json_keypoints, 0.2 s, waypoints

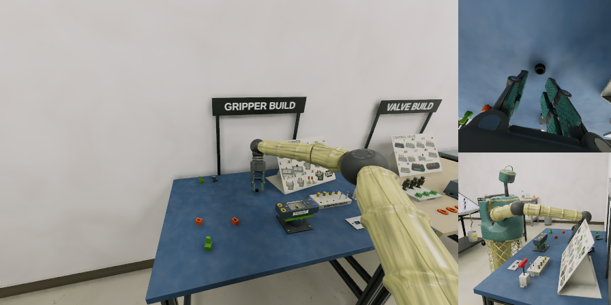R 858 -187 43, -42 2 -91, -6 -100 0, 35. Base. Camera 143 -3 560, 92 -3 -39, -3 -100 0
{"arm": {"points": [907.6, -189.8, 152.5, 859.4, -159.5, 43.2, 856.0, -214.9, 43.5]}, "base": [0.0, 0.0, 0.000]}

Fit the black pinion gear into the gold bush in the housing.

{"arm": {"points": [914.2, -190.2, 141.3, 866.7, -160.2, 31.7, 863.3, -215.6, 32.1]}}
